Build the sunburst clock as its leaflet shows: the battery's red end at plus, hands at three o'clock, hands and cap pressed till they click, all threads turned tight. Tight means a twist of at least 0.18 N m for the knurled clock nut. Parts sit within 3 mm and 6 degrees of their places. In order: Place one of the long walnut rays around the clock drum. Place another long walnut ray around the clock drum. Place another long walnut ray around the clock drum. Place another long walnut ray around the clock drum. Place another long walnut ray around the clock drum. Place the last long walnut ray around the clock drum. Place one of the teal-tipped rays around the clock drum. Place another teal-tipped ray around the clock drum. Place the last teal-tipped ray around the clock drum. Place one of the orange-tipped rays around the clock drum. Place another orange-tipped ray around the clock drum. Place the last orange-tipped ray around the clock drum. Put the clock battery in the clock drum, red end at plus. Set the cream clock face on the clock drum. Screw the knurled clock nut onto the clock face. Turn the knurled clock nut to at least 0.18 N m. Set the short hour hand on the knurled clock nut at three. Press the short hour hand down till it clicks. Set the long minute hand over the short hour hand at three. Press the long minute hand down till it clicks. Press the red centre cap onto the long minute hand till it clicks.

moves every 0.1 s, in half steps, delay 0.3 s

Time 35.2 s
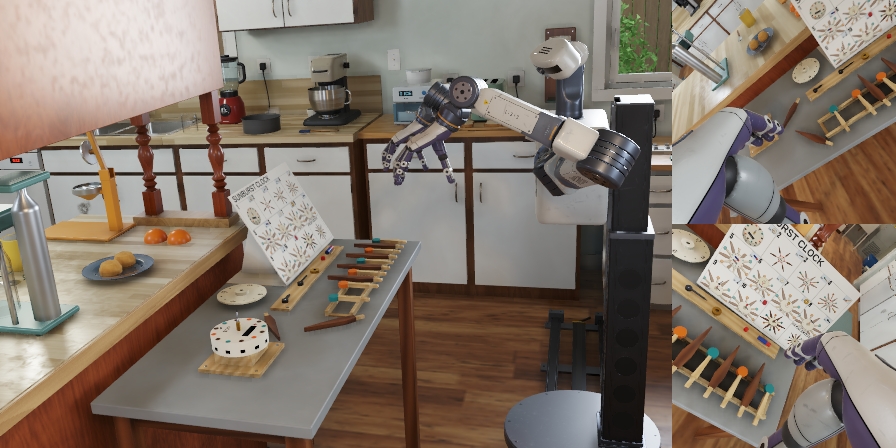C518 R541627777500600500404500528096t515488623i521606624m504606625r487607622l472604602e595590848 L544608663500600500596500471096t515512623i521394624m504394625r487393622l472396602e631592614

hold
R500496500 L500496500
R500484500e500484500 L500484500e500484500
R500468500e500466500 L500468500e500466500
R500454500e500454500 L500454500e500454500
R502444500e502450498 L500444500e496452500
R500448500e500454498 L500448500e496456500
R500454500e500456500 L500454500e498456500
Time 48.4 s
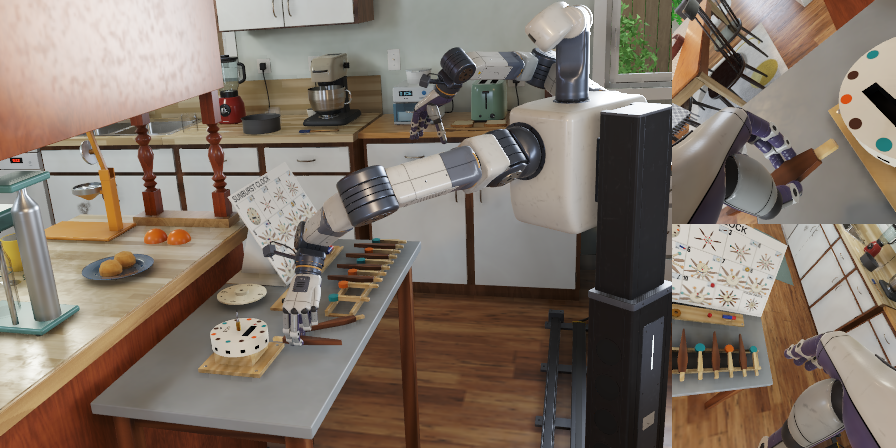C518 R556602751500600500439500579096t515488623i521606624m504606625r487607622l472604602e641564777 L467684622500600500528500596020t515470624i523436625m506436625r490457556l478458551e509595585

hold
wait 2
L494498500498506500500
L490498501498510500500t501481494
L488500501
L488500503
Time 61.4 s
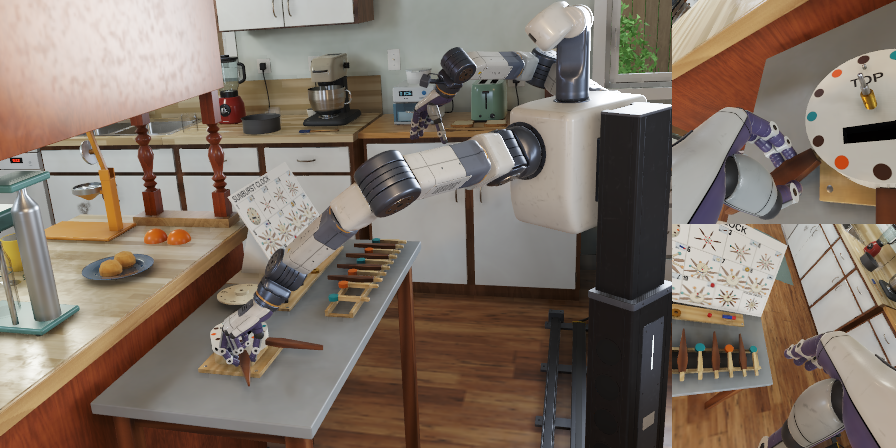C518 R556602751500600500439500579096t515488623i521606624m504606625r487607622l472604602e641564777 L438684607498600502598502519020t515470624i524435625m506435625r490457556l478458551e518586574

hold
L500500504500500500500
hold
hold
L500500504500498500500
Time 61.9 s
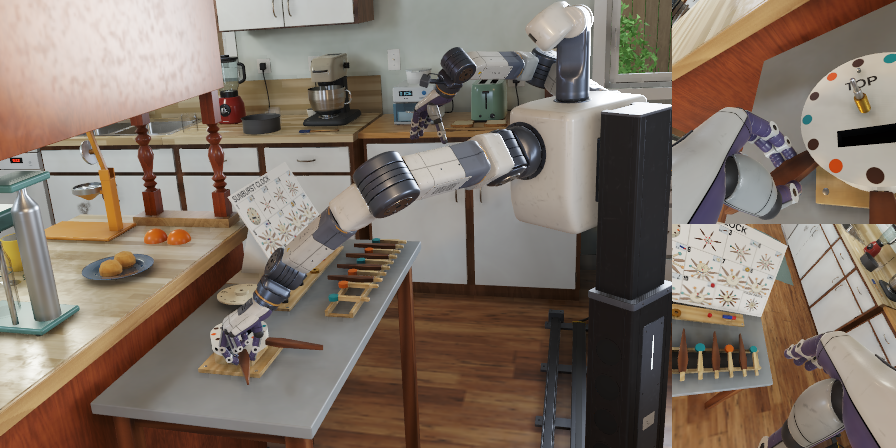C518 R556602751500600500439500579096t515488623i521606624m504606625r487607622l472604602e641564777 L438684608498600502598502518020t514470624i524435625m506435625r490457556l478458551e518586574

L500500504500496500500
hold
hold
L502500504502498500500
L502500504502496500500
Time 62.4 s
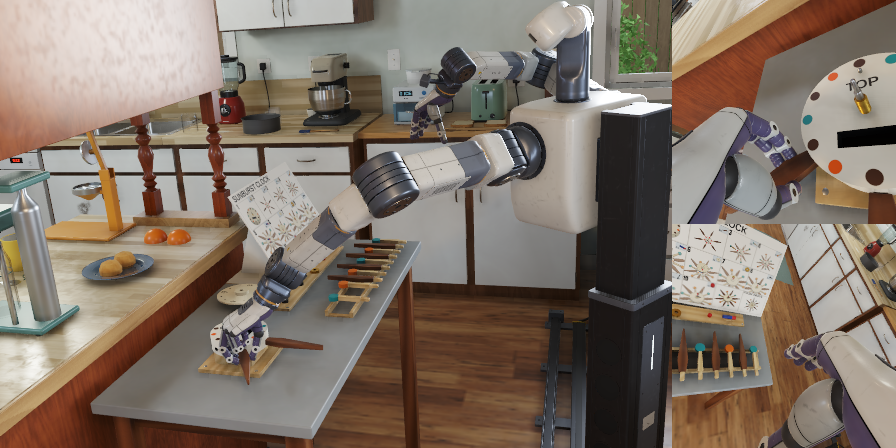C518 R556602751500600500439500579096t515488623i521606624m504606625r487607622l472604602e641564777 L438684608498600501598502520020t514470624i524435625m506435625r490457556l478458551e518586574

hold
hold
L500500502500500500500t502487496i499508498m500508497
Lt501495499i500503499m500503499
Lt500501500i500499500m500499500
Lt500503500i500496500m500496500
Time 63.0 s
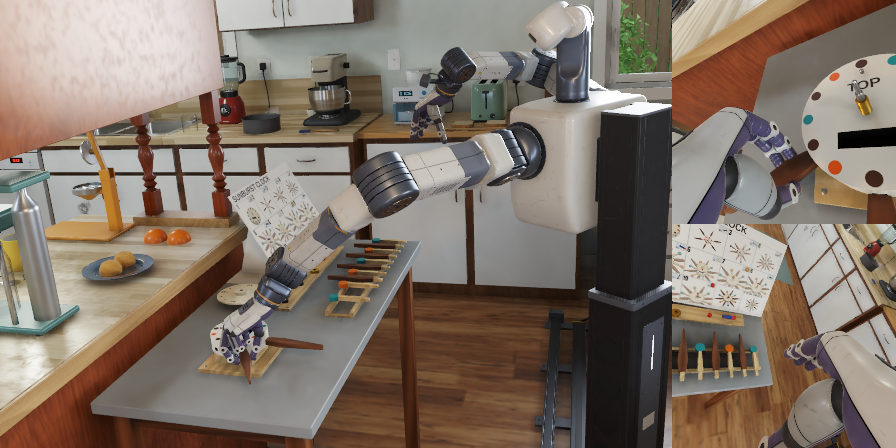C518 R556602751500600500439500579096t515488623i521606624m504606625r487607622l472604602e641564777 L438684608498600502598502522020t514470624i524435625m506435625r490457556l478458551e518586574

Lt500504500i500495500m500495500
hold
Lt500503500i500498500r500501502l500501501
Lr500504504l501503503
L500496498t501502500r500501505l500501504
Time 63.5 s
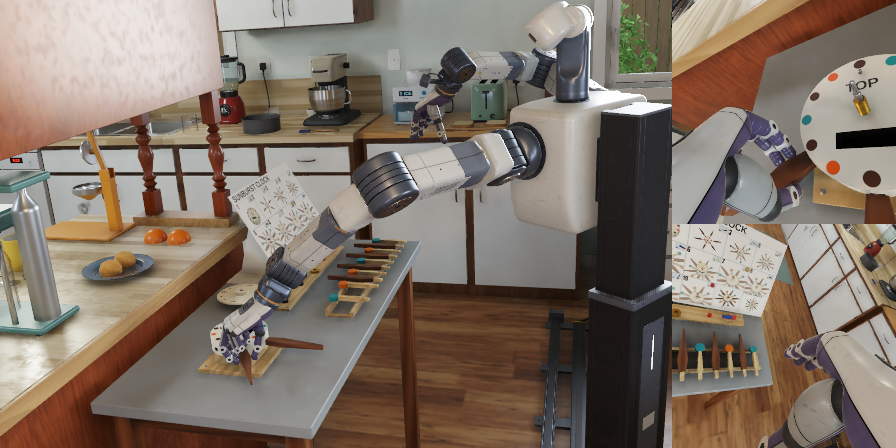C518 R556602751500600500439500579096t515488623i521606624m504606625r487607622l472604602e641564777 L438684608498600502598502522029t514474624i524431625m506430625r490457556l478458551e518587574

L500480500t501501500r500501503l500501503
L500456502r500500506l500501506
L505424510500502500500
L515404521500506500500r500501505e538476468
L533408546500516500500e534482472
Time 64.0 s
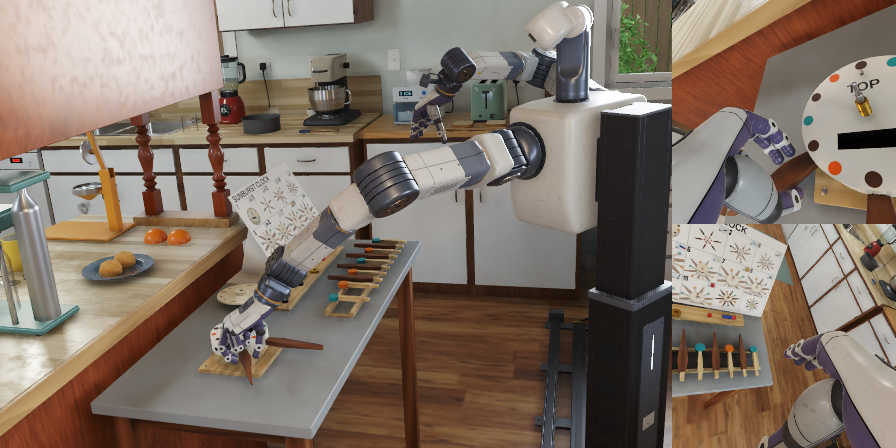C518 R556602751500600500439500579096t515488623i521606624m504606625r487607622l472604602e641564777 L438682608498600502598502522032t515476624i524430625m506430625r490459560l478460555e519585573

L548426571500524498500
L560452593500530498500
L564472604498532498500l501500500
L569482606498534498500
L571482610500536498500
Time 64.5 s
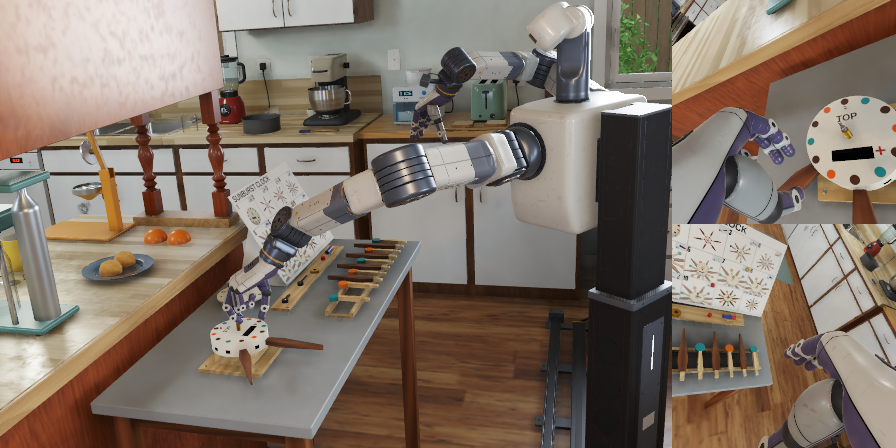C518 R556602751500600500439500579096t515488623i521606624m504606625r487607622l472604602e641564777 L446661620498600502600502510031t515476624i524430625m506430625r490460566l478461559e526580567

L571482608500534498500
L571482606500534498500
L571484608500534500500
L569484608500534500500
L569482608500534498500
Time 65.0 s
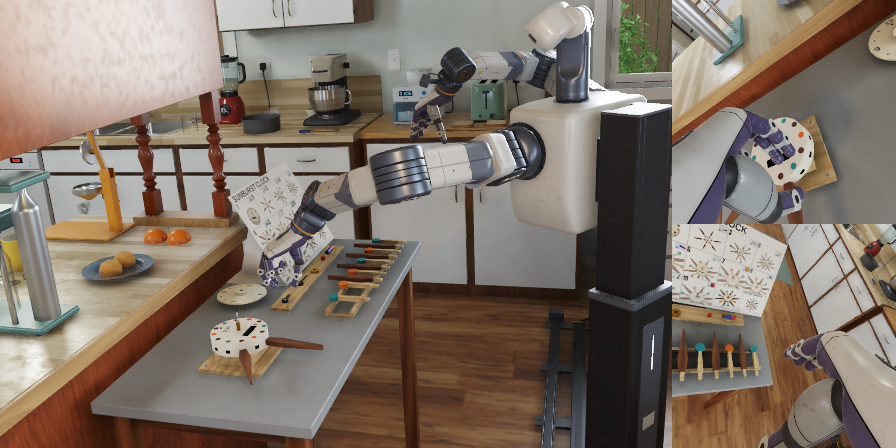C518 R556602751500600500439500579096t515488623i521606624m504606625r487607622l472604602e641564777 L463656647499600501598501480031t515476624i524430625m506430625r490460566l479461559e522582570

L569480608500534498500
L571482608500536498500
L571482606500534500500
L571482608500534500500
L571482610500534500500e451540587
